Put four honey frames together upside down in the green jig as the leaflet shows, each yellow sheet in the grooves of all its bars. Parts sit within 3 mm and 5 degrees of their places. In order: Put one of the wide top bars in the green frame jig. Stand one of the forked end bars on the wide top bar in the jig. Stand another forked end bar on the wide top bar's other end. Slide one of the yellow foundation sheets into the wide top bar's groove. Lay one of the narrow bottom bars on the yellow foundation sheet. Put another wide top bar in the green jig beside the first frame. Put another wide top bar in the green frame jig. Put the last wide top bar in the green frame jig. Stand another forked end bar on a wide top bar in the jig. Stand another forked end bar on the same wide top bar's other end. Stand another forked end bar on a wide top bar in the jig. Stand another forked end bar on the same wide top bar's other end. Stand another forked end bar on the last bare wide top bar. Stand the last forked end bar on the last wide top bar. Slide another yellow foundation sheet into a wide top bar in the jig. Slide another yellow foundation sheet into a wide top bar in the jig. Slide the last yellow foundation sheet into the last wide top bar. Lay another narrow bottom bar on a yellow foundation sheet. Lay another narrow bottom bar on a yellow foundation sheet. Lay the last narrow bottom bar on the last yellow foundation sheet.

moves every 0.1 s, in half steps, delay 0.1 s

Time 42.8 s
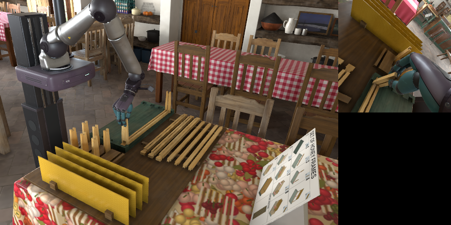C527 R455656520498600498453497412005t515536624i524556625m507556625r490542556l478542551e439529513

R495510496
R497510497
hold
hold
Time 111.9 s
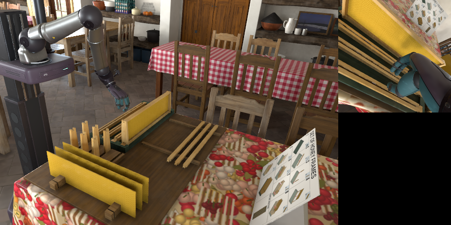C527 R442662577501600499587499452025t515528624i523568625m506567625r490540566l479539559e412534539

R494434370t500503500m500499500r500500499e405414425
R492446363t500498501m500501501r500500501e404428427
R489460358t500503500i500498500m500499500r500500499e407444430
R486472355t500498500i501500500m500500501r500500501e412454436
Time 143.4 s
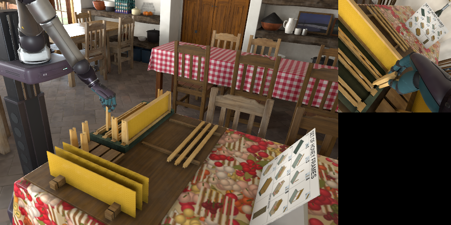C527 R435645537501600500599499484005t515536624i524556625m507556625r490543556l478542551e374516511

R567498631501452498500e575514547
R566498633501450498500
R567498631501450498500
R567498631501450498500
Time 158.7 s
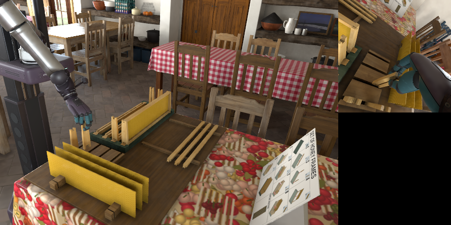C527 R416649499500600500579500439005t514536624i524556625m505556626r490543556l478542551e348522497

R516480541498550499500e566488524
R516480541497548501500e564492523
R515480538497548501500
R514482540497548501500
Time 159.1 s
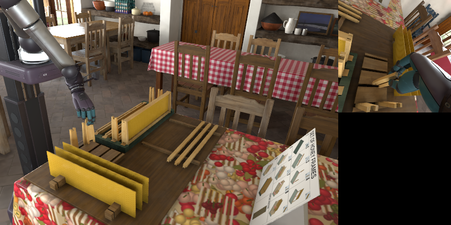C527 R419646505500600499560499420004t514536624i524556625m505555626r490543556l478542551e359520500

R514484542499550502500
R516488543500550500500
R516490543499550502500
R516494543497548501500e564522517
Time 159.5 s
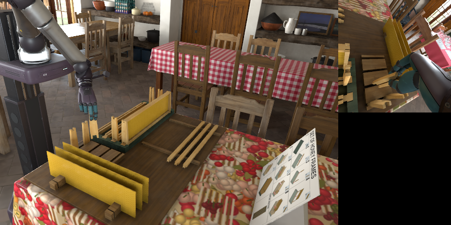C527 R421644512500600499535499406004t514536624i524556625m505555626r490543556l478542551e369520504

R515496545497548501500
R515500545497548501500
R515502545500550500500
R513504544499550502500
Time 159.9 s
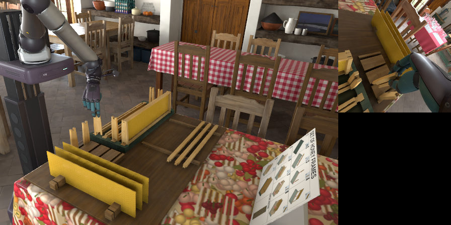C527 R424643519499600498505498400004t514536624i524556625m505555626r490543556l478542551e382525508

R513504544500550500500
R513504544499548502500
R511506544499548502500
R511510544499548502500
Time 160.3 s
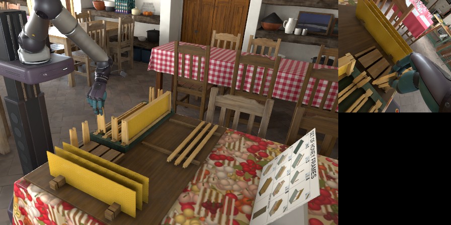C527 R427644526498600498481498402004t514536624i524556625m505555626r490543556l478542551e388528510

R507520538499546502500e546546508
R505530531500540500500
R502538520500528500500
R499540510
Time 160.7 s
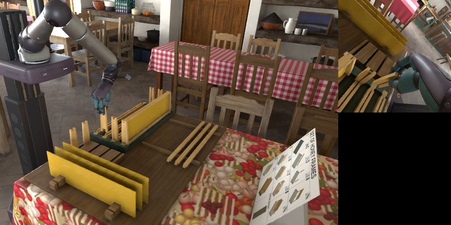C527 R428648532497600499456497410004t514536624i524556625m505555626r490543556l478542551e397537512

R499528504
hold
R498504499
hold
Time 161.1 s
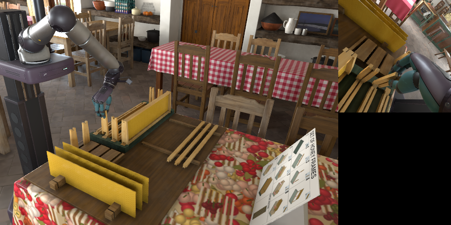C527 R428652533497600499453497412004t514536624i524556625m505555626r490543556l478542551e399539512

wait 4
R497498497
hold
hold
hold
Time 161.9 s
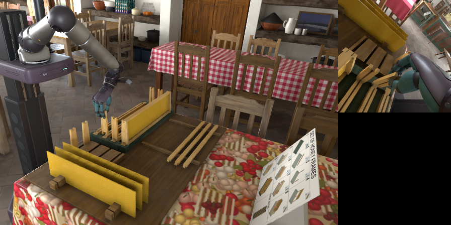C527 R428652532497600499454497411004t514536624i524556625m505555626r490543556l478542551e399539512

R498500499
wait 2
R497502501
R496506501
R497510501
R499510502
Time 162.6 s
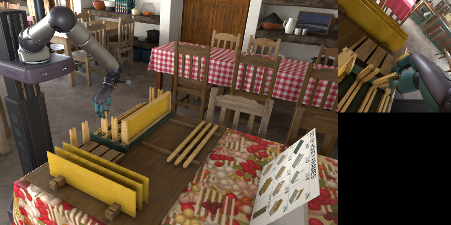C527 R428653532497600499454497411004t514536624i524556625m505555626r490543556l478542551e399540512

R501508504
R501504509
R503502511
R504500514
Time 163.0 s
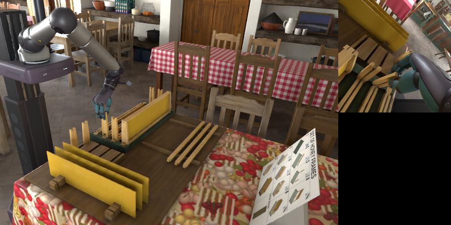C527 R429654533497600499453497412004t514536624i524556625m505555626r490543556l478542551e401541513

R505502512
R502504507
R499508502
R497512497
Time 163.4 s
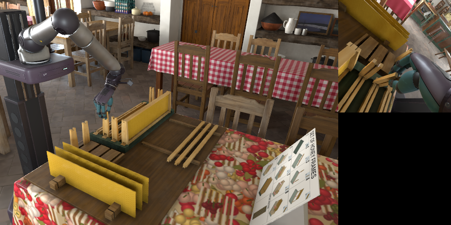C527 R429655535497600499454497412005t514536624i524555625m505555625r490543556l478542551e402542514

R496514494
R496512494
R495510496
R497508497
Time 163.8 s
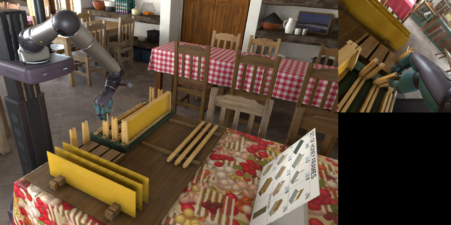C527 R429657534497600499454497411004t514536624i524555625m505555626r490543556l478542551e402544513

R496506499
R498504499
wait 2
R498500499t501511497i499494498m500495498
Rt500502500i500499500m500499500
R498498499t500498500i500502500m500502500
R498494499t500497500i500504500m500504500
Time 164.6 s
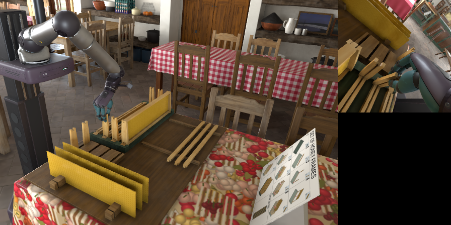C527 R429658534497600499454497411006t514535625i524556626m506556626r490543556l478542551e402544513

R496476499t500493500i500509500m500509500r500499501l500499501
R496454499t501492500i500509500m500509500r500499502l500500503
R493428496t501495500r500498506l500499504
R490414492500498500500r500499504l501498506
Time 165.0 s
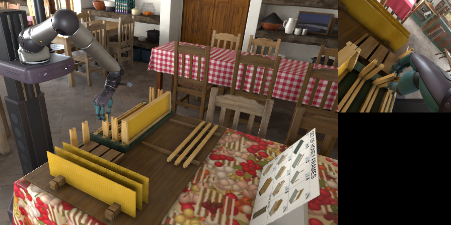C527 R429655534497600499453497412021t514528625i524564626m506564626r490542557l478541552e401542513

R484424484500484500500t500501500m501501500r500499506e451440490
R478446478501470498500r500499505l501500502
R472472476501458498500r500499503l500500502
R472486476501452498500r500500502
